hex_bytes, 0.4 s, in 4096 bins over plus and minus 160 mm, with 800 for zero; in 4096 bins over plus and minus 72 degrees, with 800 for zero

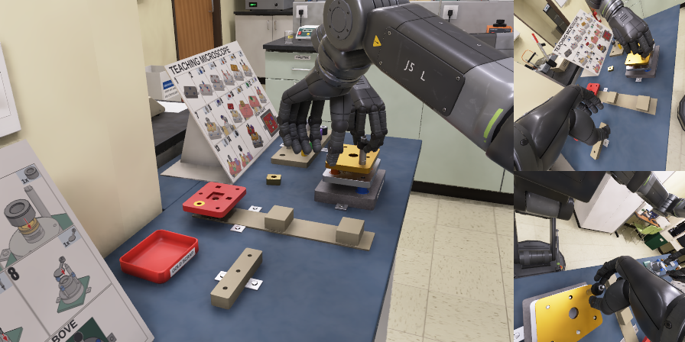R 206 309 850, 1 100 0, 38 0 -92, 30, tips 15 24 125, 23 69 125, 6 69 125, -10 41 66, -21 39 59. L 90 236 620, 0 100 0, 39 0 -92, 36, tips 15 -21 124, 21 -72 125, 4 -72 125, -13 -73 121, -27 -75 109. Base. Camera 439, -1 40 92, 100 2 0

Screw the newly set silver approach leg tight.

8037FE8087FF80181DCFF8008718008007C98108007A680B8008008008008008008008008008008008009FF800800800800800800800800800800800800800800800800800800
